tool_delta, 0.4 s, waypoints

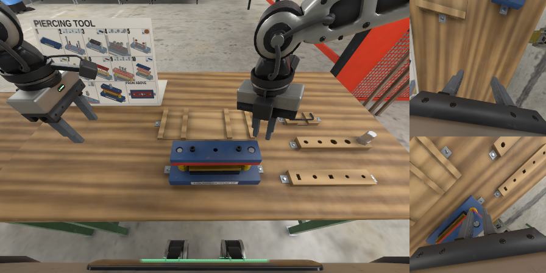R 140 283 233, 16 98 -9, 86 -19 -47, 19. L -290 272 244, 0 100 0, 0 0 -100, 62. Base. Head 0 52. Camera 1285, 0 79 62, 100 0 0

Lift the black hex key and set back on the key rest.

R525514507492512451500 L500500500500500500500
